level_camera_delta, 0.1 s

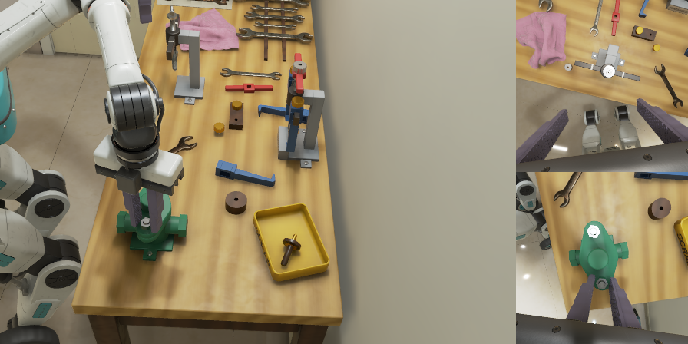R -141 761 583, 0 100 0, 95 0 -31, 27. L -216 626 1076, 0 100 0, 37 0 -93, 128. Base. Camera 863, 5 73 68, 100 -7 0

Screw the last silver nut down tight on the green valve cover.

R500500500500447500500
